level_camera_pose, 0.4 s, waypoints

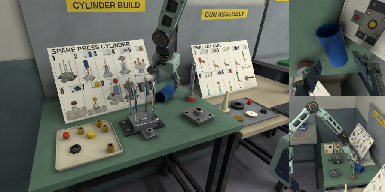R 105 317 786, 14 85 51, -83 -18 52, 77. Base. Camera 400, 0 44 90, 100 1 0
R526579447514585551417482552077 B500500500

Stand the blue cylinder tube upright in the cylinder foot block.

R527583449514586550417483552077
